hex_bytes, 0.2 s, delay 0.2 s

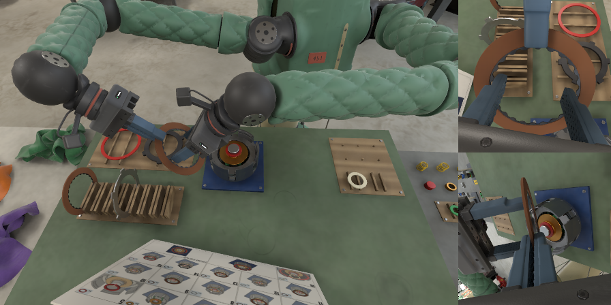R -174 374 309, 70 71 -5, -71 71 6, 3. L -124 409 305, -70 71 8, 24 13 96, 63. Camera 629, -4 82 57, 100 5 0

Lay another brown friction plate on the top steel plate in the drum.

7FF8017FF800800800FFF8047FD80280D81080A51C
